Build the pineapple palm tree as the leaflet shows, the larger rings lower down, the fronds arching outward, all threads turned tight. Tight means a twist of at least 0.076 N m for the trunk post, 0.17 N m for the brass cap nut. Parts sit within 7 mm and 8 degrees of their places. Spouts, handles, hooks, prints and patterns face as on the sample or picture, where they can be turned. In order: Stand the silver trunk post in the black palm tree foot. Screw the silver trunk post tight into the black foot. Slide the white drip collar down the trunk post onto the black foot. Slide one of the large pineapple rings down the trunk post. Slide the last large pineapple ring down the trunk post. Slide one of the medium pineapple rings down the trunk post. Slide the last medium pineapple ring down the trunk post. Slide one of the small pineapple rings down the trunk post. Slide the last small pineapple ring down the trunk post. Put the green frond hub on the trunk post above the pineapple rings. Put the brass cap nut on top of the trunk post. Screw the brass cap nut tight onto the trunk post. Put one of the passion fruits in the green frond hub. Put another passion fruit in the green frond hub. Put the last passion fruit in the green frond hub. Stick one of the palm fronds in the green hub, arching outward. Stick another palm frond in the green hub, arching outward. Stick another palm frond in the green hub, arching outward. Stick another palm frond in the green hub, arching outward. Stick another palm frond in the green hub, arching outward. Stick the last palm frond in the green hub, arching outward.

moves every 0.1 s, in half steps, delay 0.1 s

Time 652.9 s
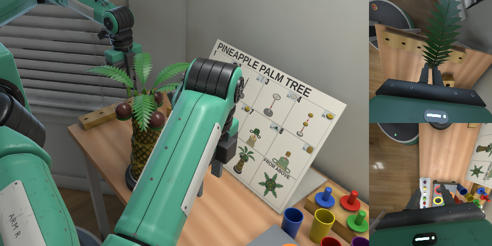C538 R512628362500600499563500578051e473611286 L456657496503600495574501568010e380594556

L514426438500466500500
L513428445500464500500e540448466
L514432451500464500500
L514434451502464501500
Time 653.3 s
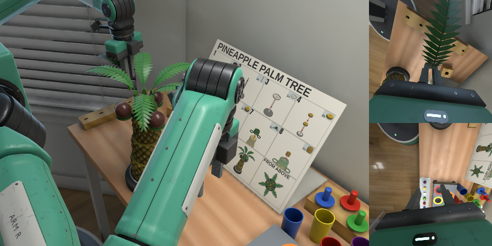C538 R512628362500600499563500578051e473610286 L460641483504600497554500584010e389584549

L511438448500464503500
L508438446499464502500
L502442446500464500500
L497442449500464500500e520450459
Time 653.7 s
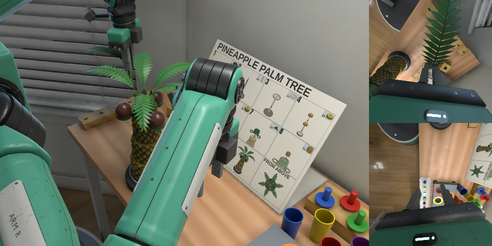C538 R512629362500600499563500578051e472610286 L463628471503600499529500596010e397574541

L493442454500464503500e513446461
L490438457500464503500e512452462
L491434455500464500500e510454461
L494430449500464500500e511450454
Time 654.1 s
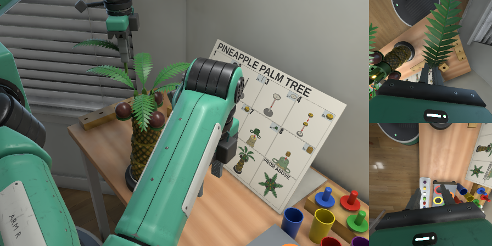C538 R512628362500600499563500578051e473610286 L462615461502600500502499600010e400563532

L499424441499464502500e515448444
L506424433499466502500e520448435
L515430428499466502500e523452425
L525442426499466502500
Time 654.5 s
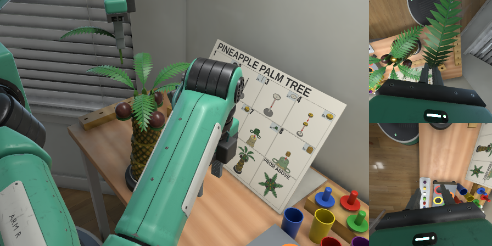C538 R512628362500600499563500578051e473610286 L462599448501600501475499597010e403551520

L533466423499466502500
L539492420500468500500
L536522417500472500500
L527544420498480499500e538510429
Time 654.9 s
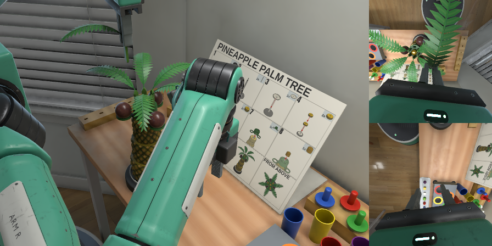C538 R512628362500600499563500578051e473610286 L470591431499600501451499587010e410545502

L519558439498488499500e531516450
L510560461498492499500
L503552481
L498538493
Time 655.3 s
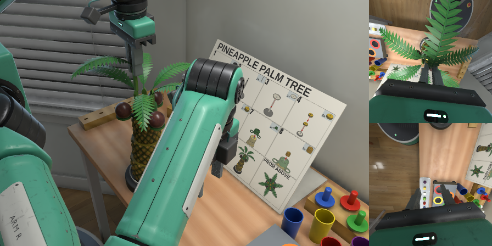C538 R512628362500600500563500578051e473610286 L475603417499600501441499581010e417548491

L496518499
hold
L497498500
hold
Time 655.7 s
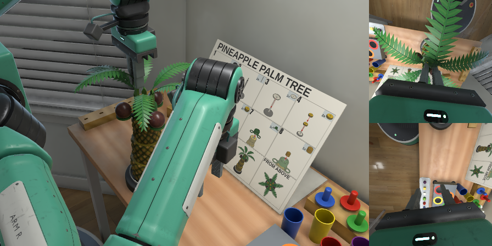C538 R512628362500600499563500578051e473610286 L475608416499600500441499581010e419550491

L497500500
L496504502
L494508500500498500500
L496508499
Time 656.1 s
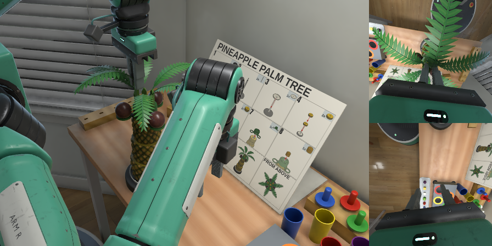C538 R512628362500600500563500578051e473610286 L475609416499600500441499581010e419551491

L496508499
L497510500
L496510502
L494510500
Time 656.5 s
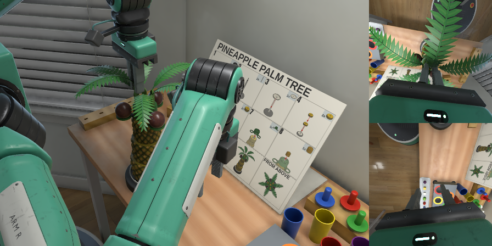C538 R512628362500600500563500578051e473610286 L475612416499600500440499580010e419552491

L494508500
L497508500500498500500
L499510502
L496510502
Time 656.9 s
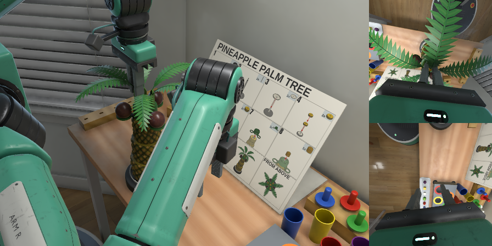C538 R512628362500600500563500578051e473610286 L475614416499600500440499580010e420552492

hold
hold
L499500502501500498510
L499500502501500498504
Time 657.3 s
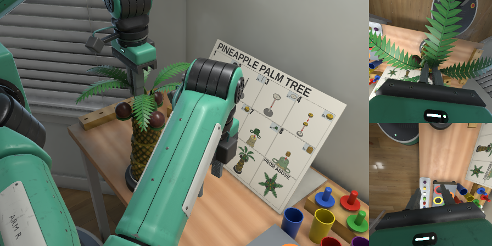C538 R512628362500600500563500578051e473610286 L475615416499600500440499580011e420553492

hold
hold
hold
hold
L499490502e498494493
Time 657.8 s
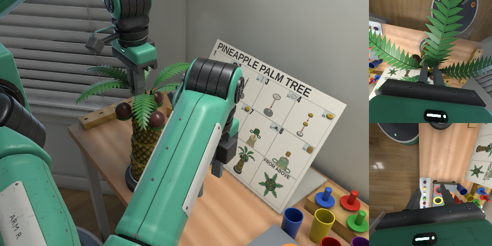C538 R512628362500600499563500578051e473610286 L475615416500600501440499580014e420553492

L500480503
L500474503
L499478504
L495486506
